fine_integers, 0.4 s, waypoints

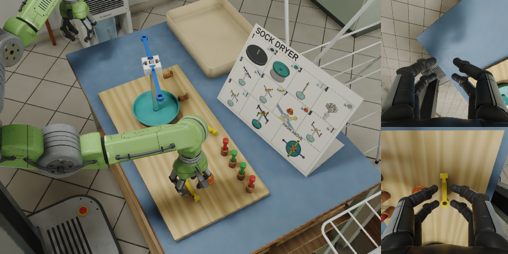R 467 -296 60, 0 0 -100, -100 -2 0, 23, tips 18 -19 146, 18 19 147, -18 19 147, -18 -19 147. L 383 374 152, 0 0 -100, 82 -58 0, 31, tips 19 24 147, 18 -24 147, -18 -24 147, -18 24 147. Base. Camera 190 -810 1108, 29 53 -80, 88 -47 0
46695,-29559,6031,-22390,22023,-16,2255,1832,-1939,14612,1842,1916,14670,-1842,1943,14658,-1842,-1924,14654,38312,37384,15235,-27892,-14446,69,3146,1855,2368,14664,1842,-2378,14650,-1842,-2431,14675,-1842,2355,14663,0,0,0

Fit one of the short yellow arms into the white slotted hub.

46728,-29412,3564,-22387,22026,-3,2212,1832,-1946,14611,1842,1922,14665,-1842,1880,14653,-1842,-1886,14653,38323,37367,15240,-27892,-14446,70,3113,1855,2298,14661,1842,-2329,14646,-1842,-2479,14756,-1842,2399,14743,3,2,0
